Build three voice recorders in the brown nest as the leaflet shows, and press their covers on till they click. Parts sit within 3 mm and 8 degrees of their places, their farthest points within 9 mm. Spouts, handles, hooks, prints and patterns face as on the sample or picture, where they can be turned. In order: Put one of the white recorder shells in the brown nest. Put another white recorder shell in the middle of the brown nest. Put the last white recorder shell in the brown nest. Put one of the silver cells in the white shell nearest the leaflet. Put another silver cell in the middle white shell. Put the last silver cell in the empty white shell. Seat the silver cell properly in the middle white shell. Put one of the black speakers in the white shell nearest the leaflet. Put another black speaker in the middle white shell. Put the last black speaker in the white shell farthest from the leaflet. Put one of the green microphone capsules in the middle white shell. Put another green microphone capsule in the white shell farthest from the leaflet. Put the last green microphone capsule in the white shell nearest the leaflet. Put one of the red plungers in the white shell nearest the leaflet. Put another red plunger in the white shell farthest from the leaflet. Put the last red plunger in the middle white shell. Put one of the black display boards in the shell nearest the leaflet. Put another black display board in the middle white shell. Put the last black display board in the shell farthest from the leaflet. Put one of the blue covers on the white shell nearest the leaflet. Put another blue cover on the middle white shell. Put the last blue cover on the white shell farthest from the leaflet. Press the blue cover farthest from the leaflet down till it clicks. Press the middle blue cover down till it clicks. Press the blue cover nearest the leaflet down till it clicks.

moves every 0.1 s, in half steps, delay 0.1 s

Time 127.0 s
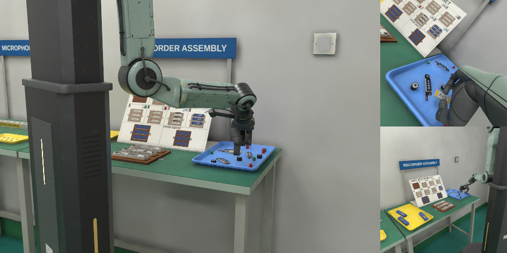C511 R540590577501600505514495599006t522538628i524572630m508554578r487550569e464518505

R420498515500430502500
R418500515500430502500
R418500515500430502500
R418500517500430502500
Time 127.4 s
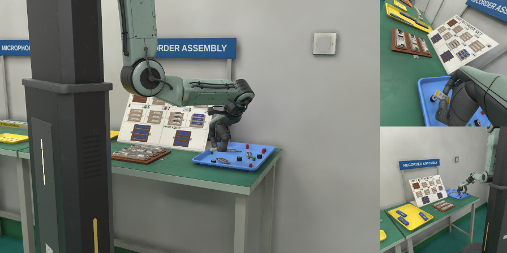C511 R522589580499600504464496593006t522538628i524572630m508554578r487551569e466518507

R418500517500430502500
R418502515500430502500
R418502515498430504500
R418500515498430504500
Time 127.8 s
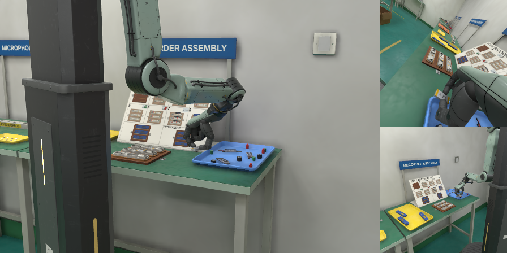C511 R504589584498600503421496561006t522538628i524572630m508554578r487551569e470518511

R418500517500430502500
R416500517500430502500
R418500515500430502500
R418500515500430502500
